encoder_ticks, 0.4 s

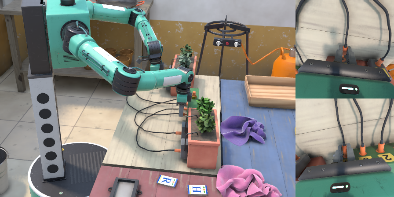R joints 75 65 -92 100 -98 76 -124, 552 -410 46, -1 1 -100, 34 94 1, 13. L joints 77 11 -97 98 69 -80 69, 513 -69 49, 12 -5 -99, 36 93 0, 13. Torso joints 660. Base. Camera 50 -1987 1066, 18 85 -50, 98 -20 1
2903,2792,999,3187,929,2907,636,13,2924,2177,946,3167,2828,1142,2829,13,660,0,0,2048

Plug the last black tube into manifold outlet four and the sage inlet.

2904,2784,1002,3166,931,2908,623,0,2924,2176,946,3165,2828,1143,2827,0,660,0,0,2048
